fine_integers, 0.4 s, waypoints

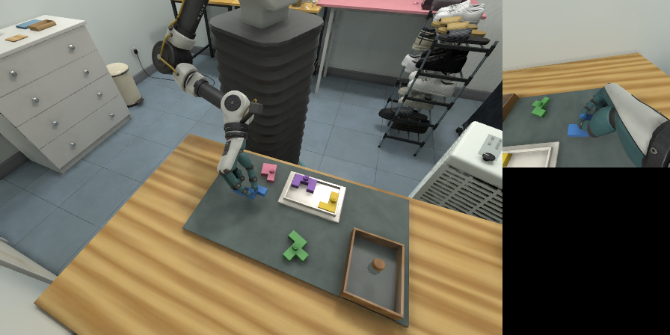R 361 -461 77, 68 3 -73, 4 -100 0, 4, tips 16 32 125, 16 58 126, 6 44 67, -10 41 60, -21 40 54. Base. Camera 632 -685 569, -49 43 -76, 69 73 -4
36135,-46056,7729,-29079,-572,-11458,368,1553,3217,12462,1620,5766,12635,638,4404,6697,-970,4104,5985,-2110,4041,5405,0,0,0

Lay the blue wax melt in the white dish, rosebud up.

44550,-38578,7332,-28824,-1259,-11167,0,1605,3768,12337,1695,5216,12483,632,4394,6729,-981,4124,5959,-2078,3975,5434,2,0,-2
